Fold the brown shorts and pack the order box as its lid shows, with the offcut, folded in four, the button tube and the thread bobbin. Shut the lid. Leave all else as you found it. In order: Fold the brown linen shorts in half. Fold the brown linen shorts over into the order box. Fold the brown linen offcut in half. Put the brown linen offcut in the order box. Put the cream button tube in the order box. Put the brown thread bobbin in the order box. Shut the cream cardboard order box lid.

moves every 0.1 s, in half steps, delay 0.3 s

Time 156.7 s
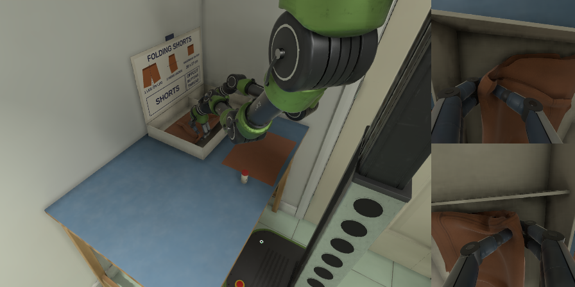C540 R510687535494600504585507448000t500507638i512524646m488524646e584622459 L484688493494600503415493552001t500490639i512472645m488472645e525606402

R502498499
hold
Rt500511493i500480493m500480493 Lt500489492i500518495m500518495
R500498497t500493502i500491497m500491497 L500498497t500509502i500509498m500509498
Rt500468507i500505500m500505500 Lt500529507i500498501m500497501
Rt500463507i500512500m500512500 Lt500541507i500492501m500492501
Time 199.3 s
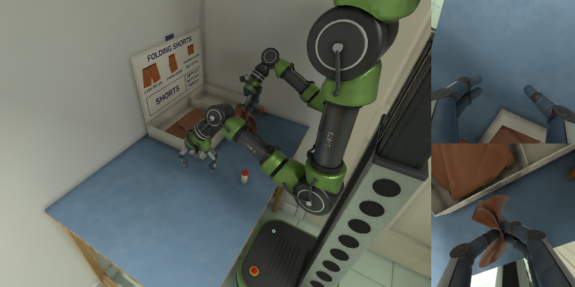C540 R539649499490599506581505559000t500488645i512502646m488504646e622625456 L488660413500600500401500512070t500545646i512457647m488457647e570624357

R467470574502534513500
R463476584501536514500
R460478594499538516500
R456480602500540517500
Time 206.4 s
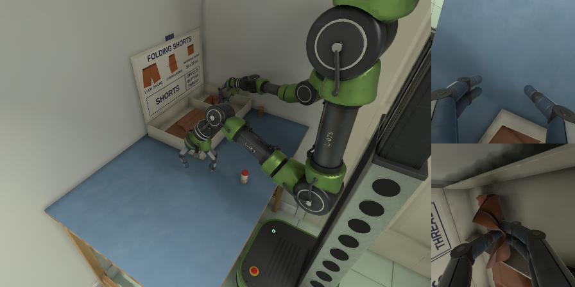C540 R516686572452582530570557457000t500489644i512503646m488504646e603621481 L488660413500600500401500512070t500545646i512457647m488457647e570624357

R508508494
hold
hold
hold
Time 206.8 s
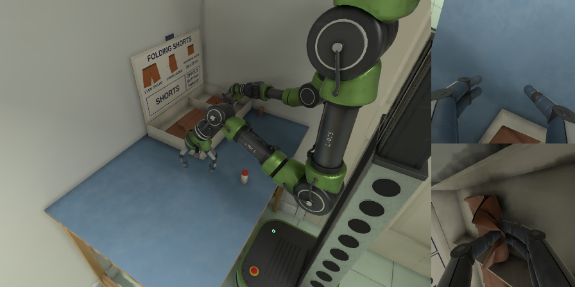C540 R520691569452582530570557457000t500489644i512503646m488504646e605621479 L488660413500600500401500512070t500545646i512457647m488457647e570624357

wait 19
Rt500525486i500481489m500481489
Rt500510494i500497496m500496496
Rt500490500i500517500m500516500
Rt500482502i500522501m500523501
Rt500478502i500526501m500525501
Rt500487502i500516501m500515501
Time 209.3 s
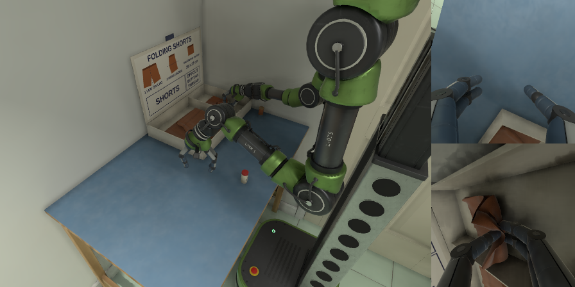C540 R520691569452582530570557457000t500490644i512504646m488505646e605621479 L488660413500600500401500512070t500545646i512457647m488457647e570624357

Ri500507500m500506500
hold
R502496499t500501500
hold
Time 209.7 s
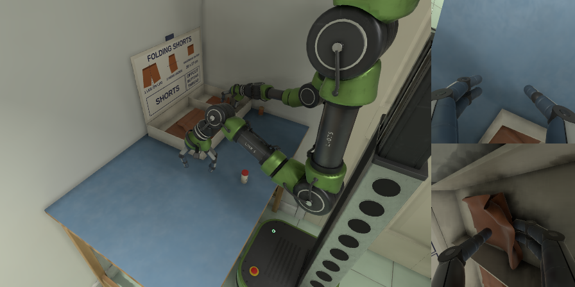C540 R520691569452582530570557457041t500470645i512528647m488528647e605621479 L488660413500600500401500512070t500545646i512457647m488457647e570624357

R503496498
hold
R503496498
R503496498
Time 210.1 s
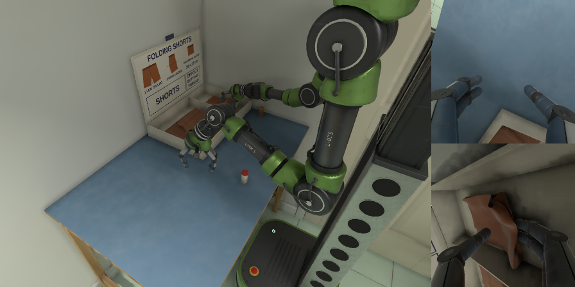C540 R520691569452582530570557457041t500471646i512529647m488528647e605621479 L488660413500600500401500512070t500545646i512457647m488457647e570624357

hold
R502496496
R502496496
R502496496
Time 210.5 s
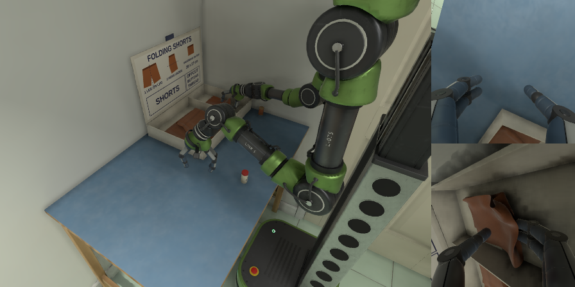C540 R521690569452582530570557457040t500471646i512529647m488528647e605622479 L488660413500600500401500512070t500545646i512457647m488457647e570624357

R503496498
R503496498
hold
hold
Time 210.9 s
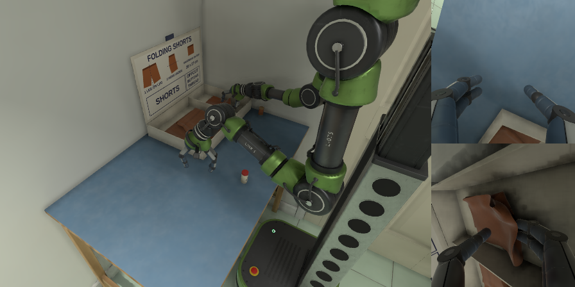C540 R521690569452582530570557457040t500471646i512529647m488528647e605622478 L488660413500600500401500512070t500545646i512457647m488457647e570624357

hold
R503498498498500497500
R505498496494500492500
R506496495492500489500
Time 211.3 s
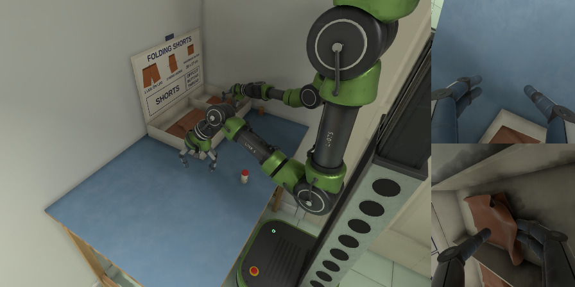C540 R521690569452582530570557457040t500471646i512529647m488528647e606622478 L488660413500600500401500512070t500545646i512457647m488457647e570624357

R508496494491500484500
R510494493490500483500
R510494493489500481500
R510494493489500481500
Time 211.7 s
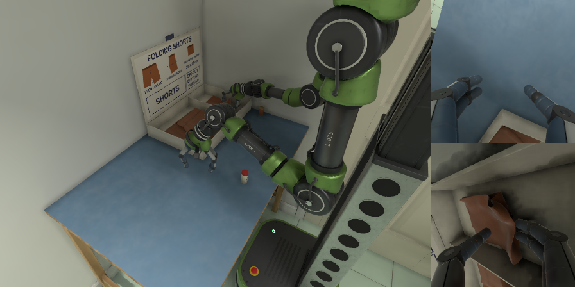C540 R522690568456586527573551455040t500471646i512529647m488528647e605622478 L488660413500600500401500512070t500545646i512457647m488457647e570624357

R512494493489500481500
R512492493489500481500
R514488492489500481500
R513484491489500481500
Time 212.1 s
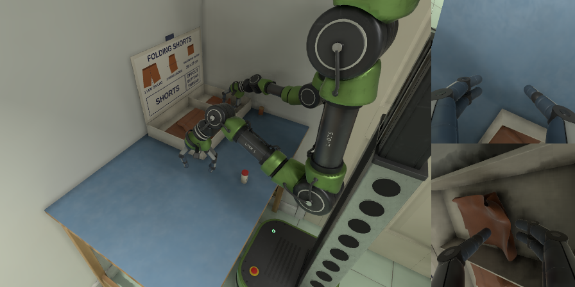C540 R524689567466592521578540452040t500471646i512529647m488528647e604621479 L488660413500600500401500512070t500545646i512457647m488457647e570624357

R513478491490500480500
R513470491491502482500
R514466489490502483500
R513464488491500484500
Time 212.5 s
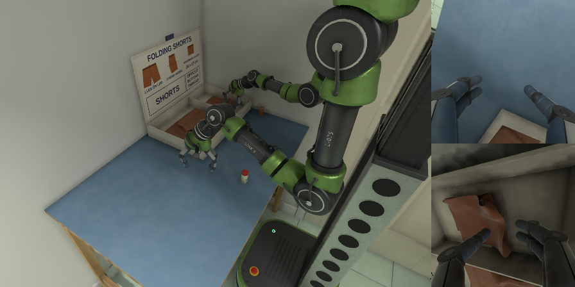C540 R526687566476596514582528450040t500471646i512529647m488528647e603621480 L488660413500600500401500512070t500545646i512457647m488457647e570624357

R512464486492500486500
R511462484493498488500
R513462483494496489500
R514462482494492489500
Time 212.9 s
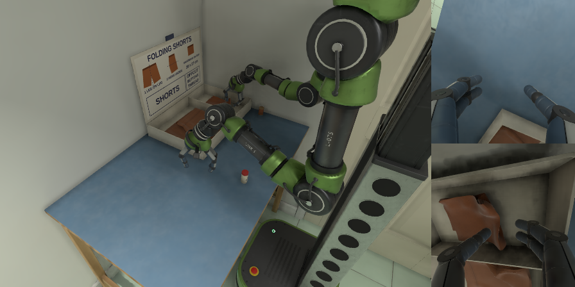C540 R528682564485598510584518448040t500471646i512529647m488528647e603621480 L488660413500600500401500512070t500545646i512457647m488457647e570624357

R513462481496490491500
R511462482497490492500
R510462483497490492500
R510466483496490495500
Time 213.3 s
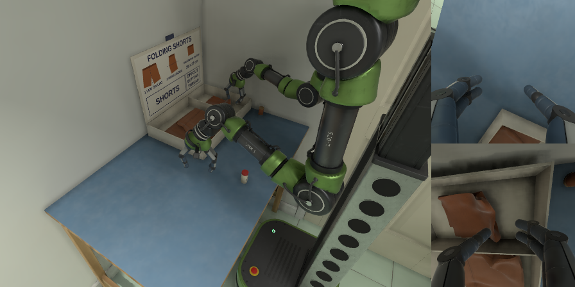C540 R530676561490599506586511451040t500471646i512529647m488528647e603621480 L488660413500600500401500512070t500545646i512457647m488457647e570624357

R509470486496492495500
R507480490498494497500
R504488495
hold
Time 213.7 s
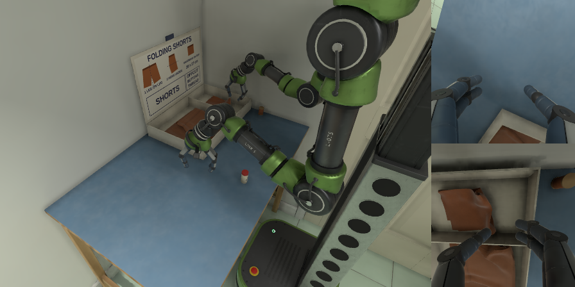C540 R532670558493600504589508456040t500471646i512529647m488528647e603621479 L488660413500600500401500512070t500545646i512457647m488457647e570624357

hold
hold
R492500509504502499500t500505500i500496500m500496500
R483504520507504500500i500495500m500495500
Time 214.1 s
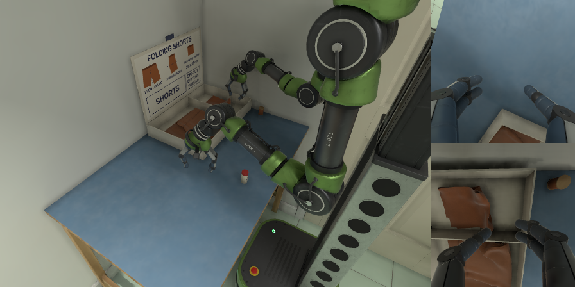C540 R532669558494600503590507457040t500471646i512529647m488528647e603621480 L488660413500600500401500512070t500545646i512457647m488457647e570624357

R472506533512506499500t500505500i500495500
R467510539512506499500t500505500i500495500m500495500
R463512544513506498500t500505500i500495500m500495500
R463518544515508497500t500505500i500495500m500495500
R463520547515508497500t500505500i500495500m500495500
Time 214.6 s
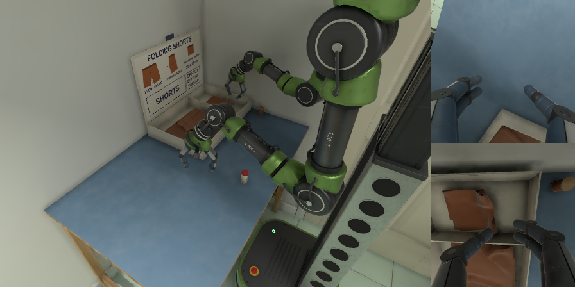C540 R529670562495600508589508455031t500476646i512524647m488524646e600620482 L488660413500600500401500512070t500545646i512457647m488457647e570624357

R463524547516508495500t500505500i500495500m500495500
R463532547515506494500t500505500i500495500m500495500
R463538547515506494500t500505500i500495500m500495500
R467542547514506495500t500505500i500495500m500495500
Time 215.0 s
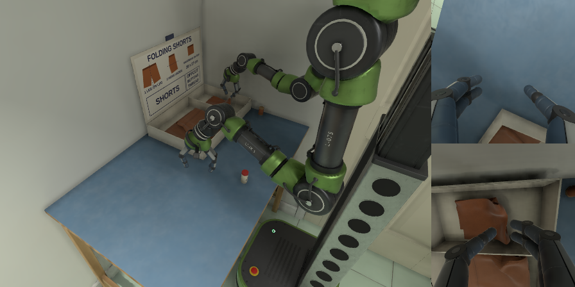C540 R523673570498599515587509452020t500482646i512518647m488519647e594617488 L488660413500600500401500512070t500545646i512457647m488457647e570624357

R472544540512506496500t500505500i500495500m500495500
R483540527509504496500t500505500i500495500m500495500
R492536513t500505500i500495500m500495500
R499530506t500505500i500495500m500495500
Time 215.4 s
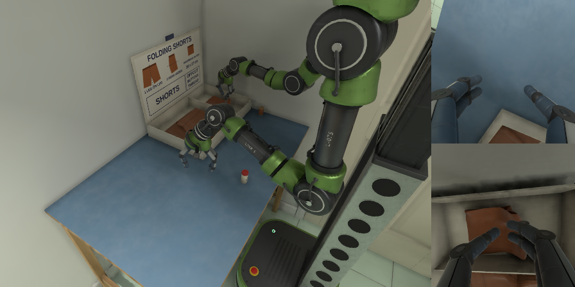C540 R517680578502597523586510449008t500488646i512513647m488513647e587612494 L488660413500600500401500512070t500545646i512457647m488457647e570624357

R503526500502500499500i500495500m500495500
R506522498499500498500t500504498i500497499m500497499
R506518498498500497500t500513494i500490496m500490496
R508516497498500497500t500522487i500483491m500483491
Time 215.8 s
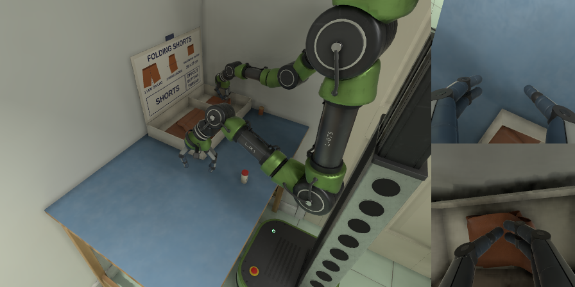C540 R515686581505597525585510449000t500493646i512507647m488507647e584609497 L488660413500600500401500512070t500545646i512457647m488457647e570624357

R509512496t500524485i500481490m500481490
R512508493499500498500t500515492i500488494m500488494
R513506491499500498500t500507496i500493497m500493497
R516506488t500516490i500486493m500486493
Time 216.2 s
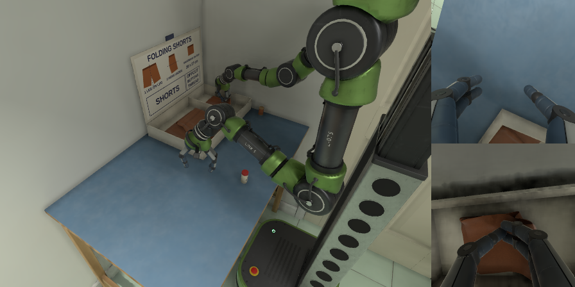C540 R516690581506597524585508448000t500499643i512503645m488503645e583608498 L488660413500600500401500512070t500545646i512457647m488457647e570624357

R518506487499500498500t500523484i500480489m500480489
R521504487i500480488
R522504486499500496500m500481489
R524506485i500482489
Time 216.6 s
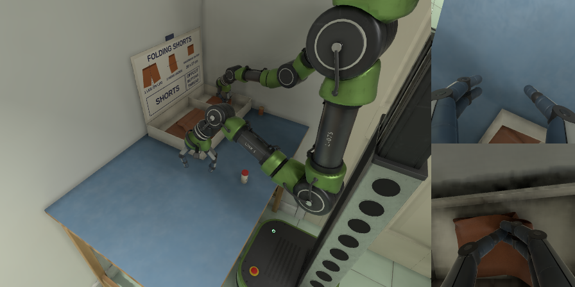C540 R518691580507597524585506448000t500500643i512503645m488503645e584609497 L488660413500600500401500512070t500545646i512457647m488457647e570624357

R524504485
R525504484498502497500
R527504483
R525502484
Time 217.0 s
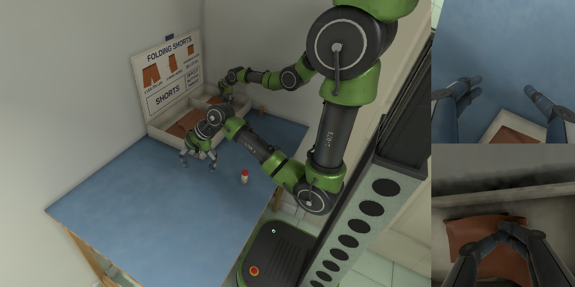C540 R522692578509597523586505448000t500502642i512501644m488501645e587612494 L488660413500600500401500512070t500545646i512457647m488457647e570624357

R525502484498500497500
R523500483
R521500485
R521500485499500498500
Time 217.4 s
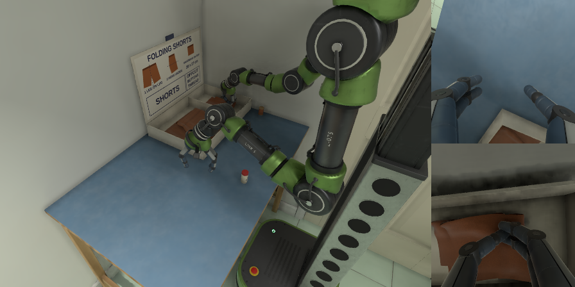C540 R526693575510597522585503448000t500502642i512501644m488501645e590614491 L488660413500600500401500512070t500545646i512457647m488457647e570624357

R519498486
R518498487499500498500
R514498489499500498500
R510490493
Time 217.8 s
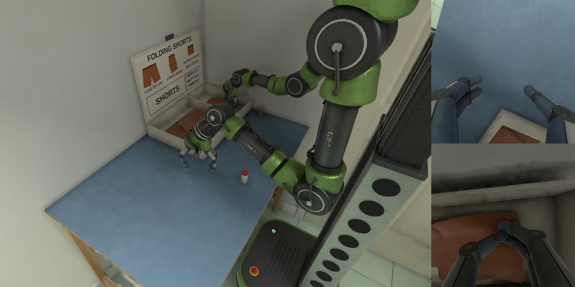C540 R529693573511597521585502448000t500502642i512501644m488501645e593616489 L488660413500600500401500512070t500545646i512457647m488457647e570624357

R505482494497500500500
R502472493496500501500
R501468492494498502500
R504462489494496502500
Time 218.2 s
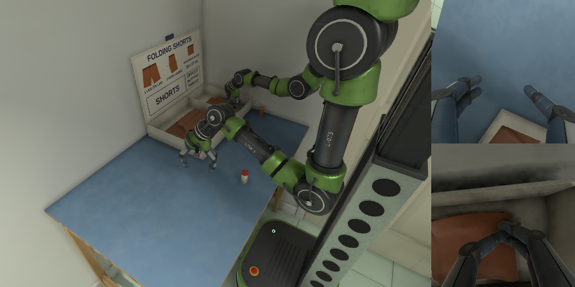C540 R531693571512597521585500448000t500502642i512501644m488501645e594617487 L488660413500600500401500512070t500545646i512457647m488457647e570624357

R505458486492496503500
R504452482492494503500t500517489i500485492m500485492
R503450478491494504500t500511493i500490495m500490495
R505450474489490506500t500506496i500495497m500495497
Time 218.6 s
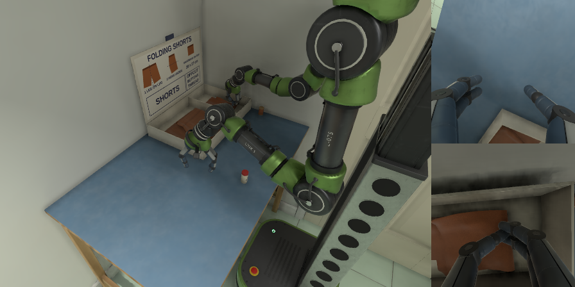C540 R531688570511598518586500449000t500502642i512501644m488501645e596618486 L488660413500600500401500512070t500545646i512457647m488457647e570624357

R505450469488488504500t500500499i500499499m500499499
R505450466486486505500t500495501i500503501m500503501
R506452464488484504500i500503501m500503501
R507458465489486506500
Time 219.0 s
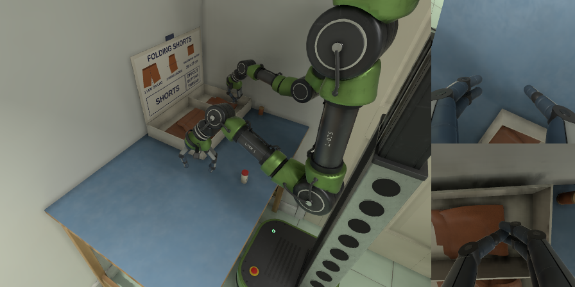C540 R532680566507599513588500453000t500501642i512502645m488502645e598619484 L488660413500600500401500512070t500545646i512457647m488457647e570624357

R506464471491486504500
R505476479t500497501
Ri500502501m500502501
hold
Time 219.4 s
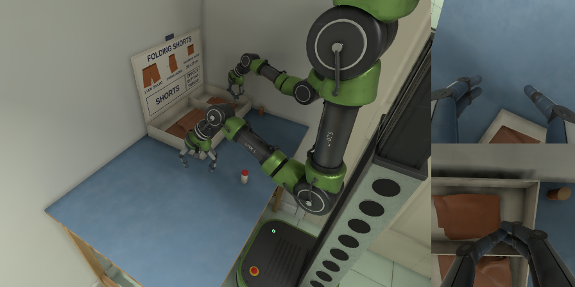C540 R532672561504600507592499460000t500498642i512504645m488504645e600620482 L488660413500600500401500512070t500545646i512457647m488457647e570624357

R500498497498500501500
hold
Ri500502501m500502501
hold
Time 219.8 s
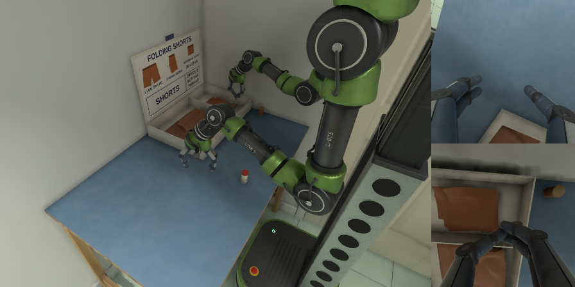C540 R533670559503600505593499463000t500497642i512504646m488504646e601620482 L488660413500600500401500512070t500545646i512457647m488457647e570624357

R502496489500496500500t500495502i500505501m500505501
R503494470500492500500t500482503i500516502m500516502
R505492449498486501500t500470502i500528501m500524501
R506490434498482501500t500469501i500529500m500526500
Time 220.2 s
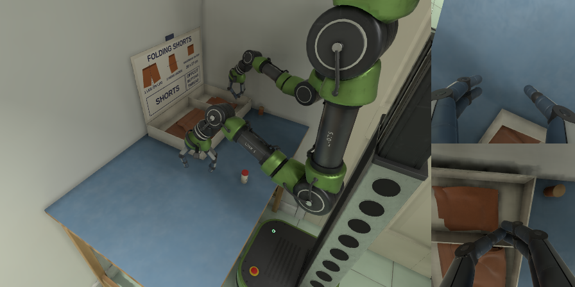C540 R533670559502600505593499463000t500495643i512506647m488506647e601620482 L488660413500600500401500512070t500545646i512457647m488457647e570624357

R506488424497478502500t500479500i500520499m500520499
R507488418497474502500t500491500
R506490411497472502500
R506492406500470503500i500501500
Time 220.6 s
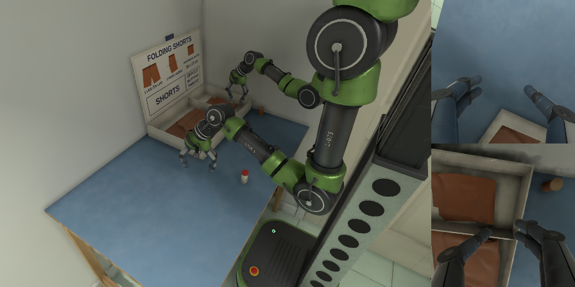C540 R533669549501600504596500472052t500464645i512534647m488532647e604622476 L488660413500600500401500512070t500545646i512457647m488457647e570624357

R506492401500468503500
R507492395498468501500i500499500
R507492391497466502500t500501500m500499500
R506494386498464501500
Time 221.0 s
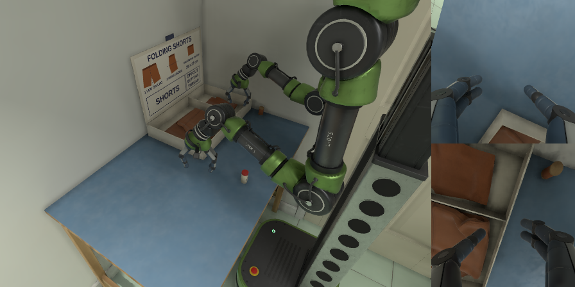C540 R534668534499600504599501489058t500462645i512537647m488537647e610624468 L488660413500600500401500512070t500545646i512457647m488457647e570624357

R506496384498462501500
R505498382498462501500
R507498381498460501500
R505498379498460501500
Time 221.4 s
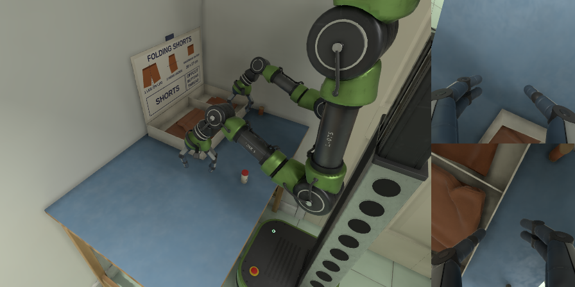C540 R534667516498600503600502509057t500462645i512537647m488537647e617625460 L488660413500600500401500512070t500545646i512457647m488457647e570624357

R505500379500460500500
R504502380500460500500
R504504380499458498500
R505506382499458498500
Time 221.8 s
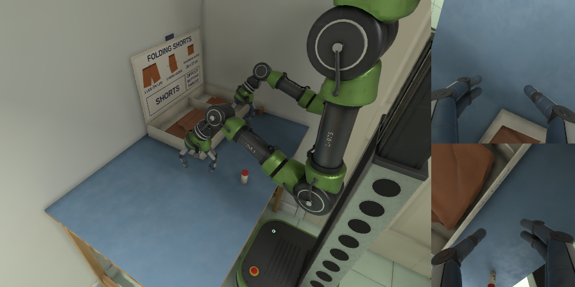C540 R535666496497600503595502532057t500462645i512537647m488536647e625625455 L488660413500600500401500512070t500545646i512457647m488457647e570624357

R503508383499458498500
R503512386499460498500
R503516389499460498500
R502518392500460497500
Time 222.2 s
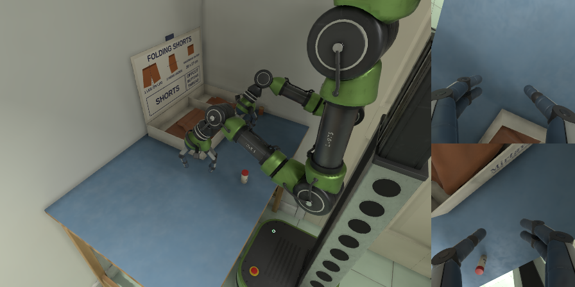C540 R535667476498600503585501553057t500462645i512537647m488536647e631624454 L488660413500600500401500512070t500545646i512457647m488457647e570624357

R503520396500462497500
R503520399500464497500
R502520404498466497500
R501520410498466497500
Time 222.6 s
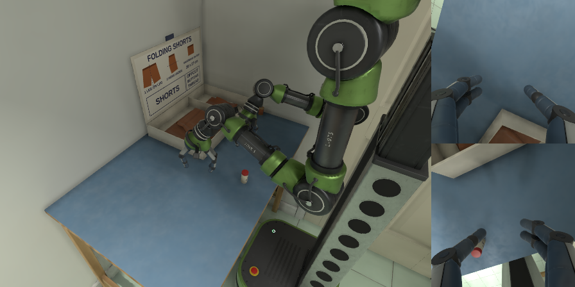C540 R535670458499600503570499571057t500462645i512537647m488536647e633624456 L488660413500600500401500512070t500545646i512457647m488457647e570624357

R501518417498468497500
R500518423499470496500
R501518430500474497500
R501516437500476497500
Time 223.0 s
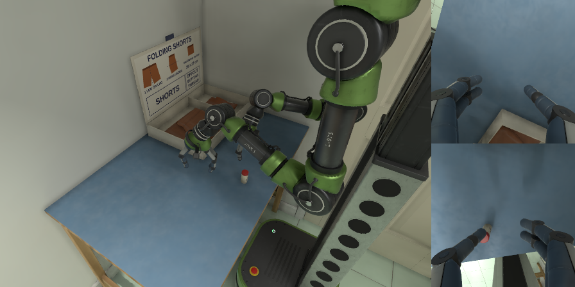C540 R534674443500600503555498584057t500462645i512537647m488536647e630624459 L488660413500600500401500512070t500545646i512457647m488457647e570624357

R502512452499482498500
R501508472499488498500
R501502487
hold
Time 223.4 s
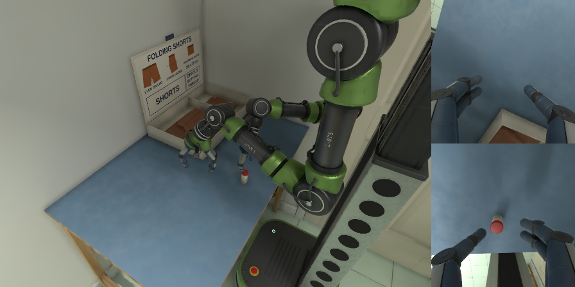C540 R534677432502600504542496591057t500462645i512537647m488536647e626625460 L488660413500600500401500512070t500545646i512457647m488457647e570624357

hold
hold
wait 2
R503500500
hold
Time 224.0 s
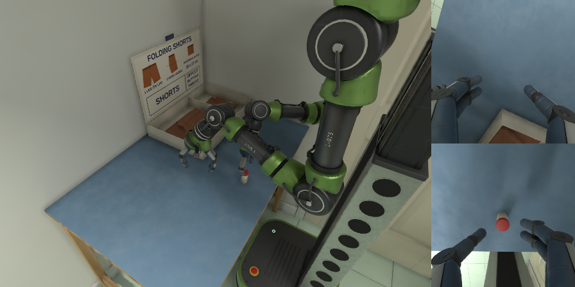C540 R534677430502600503540496592057t500462645i512537647m488536647e625625460 L488660413500600500401500512070t500545646i512457647m488457647e570624357

hold
R503506500t500505500i500495500m500495500
R503514500
R503522500t500501500i500499500m500499500
R503526500t500508499i500494499m500494499
R504530499t500501500i500499500m500499500
R504532499t500508499i500493499m500493499
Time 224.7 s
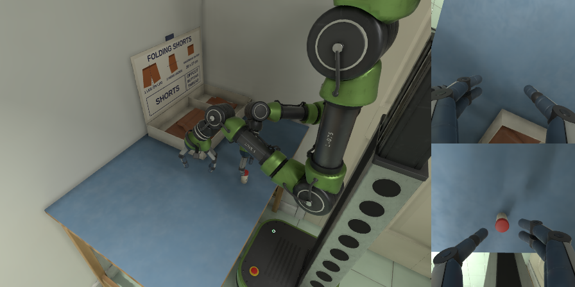C540 R534679431502600503540496592050t500466646i512533647m488533647e625625460 L488660413500600500401500512070t500545646i512457647m488457647e570624357

R503532498t500498500i500501500m500501500
R502532499i500501500m500501500
R502528499i500502500
R502522499m500501500
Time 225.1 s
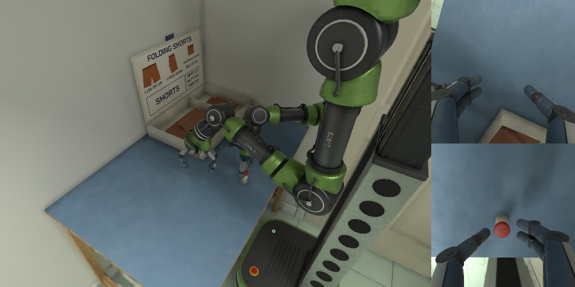C540 R535684431502600503540496592041t500471645i512529646m488529646e625625460 L488660413500600500401500512070t500545646i512457647m488457647e570624357

R503514500
hold
hold
hold
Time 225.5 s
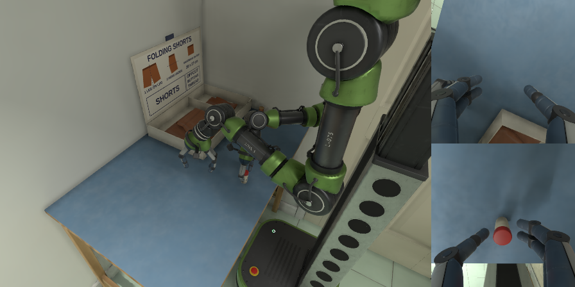C540 R535689431502600503540496592046t500468645i512531647m488531647e625625460 L488660413500600500401500512070t500545646i512457647m488457647e570624357

Rt500503500i500496500m500496500
Rt500504500i500495500m500495500
Rt500504500m500495500
Rt500504500i500495500m500495500
Rt500504500i500495500m500495500
